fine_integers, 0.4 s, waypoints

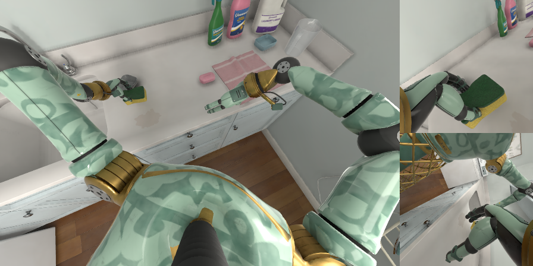R 382 54 181, 26 35 -90, -73 69 6, 76, tips 13 -5 104, 18 84 105, 3 84 105. L 361 455 88, 24 -22 -95, -85 -52 -9, 45, tips 13 -11 105, 18 -68 105, 4 -68 105. Camera 112 25 563, 36 14 -92, 36 -93 0
38193,5386,18068,-10652,25173,3225,7650,1270,-543,10440,1756,8357,10523,340,8377,10502,36144,45487,8811,26286,-14984,4881,4460,1316,-1069,10468,1790,-6789,10523,380,-6788,10527

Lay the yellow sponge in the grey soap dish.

38178,5353,18125,-10536,25269,3153,7752,1315,-569,10399,1753,8395,10563,350,8372,10527,36349,45919,8876,26639,-14589,4818,3088,1321,-1412,10450,1790,-6662,10501,355,-6585,10458
